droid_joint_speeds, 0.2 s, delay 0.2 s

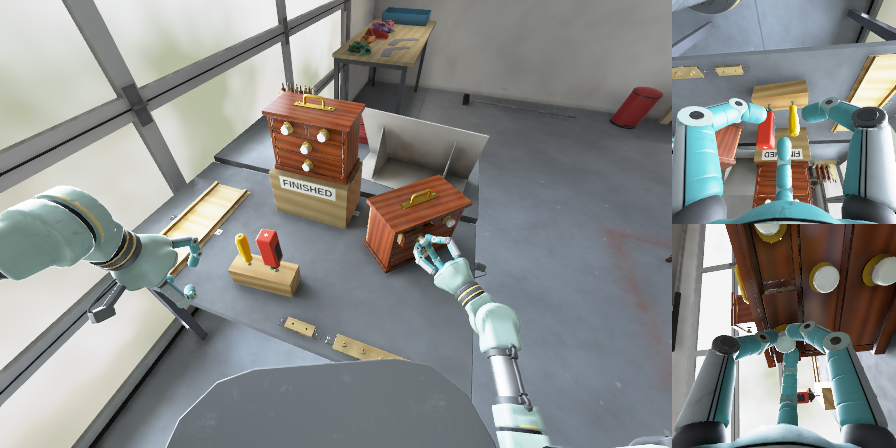R joints -4 13 12 97 104 -37 148, 541 -274 943, 93 36 0, -22 57 -79, 17, tips 0 -15 145, 18 1 145, -7 15 144. L joints 57 65 -55 136 106 -107 11, 405 266 1049, 28 -14 -95, -1 99 -15, 43, tips 0 30 133, 25 -15 132, -25 -15 133. Torso joints 473. Base. Head -4 47. Camera 103 -4 1509, 68 -5 -73, -7 -100 0

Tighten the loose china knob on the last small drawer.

[0.01, -0.05, 0.05, 0.00, -0.03, -0.07, 0.03, 0.78, 0.000, 0.000, 0.000, -0.001, 0.007, 0.007, -0.005, -0.007, -0.003, 0.00, 0.00, 0.00, 0.00, 0.00, 0.00, 0.00, 0.70, 0.000, 0.000, 0.000, 0.000, 0.000, 0.000, 0.000, 0.000, 0.000, 0.000, 0.000, 0.000, 0.00, 0.00, 0.00]
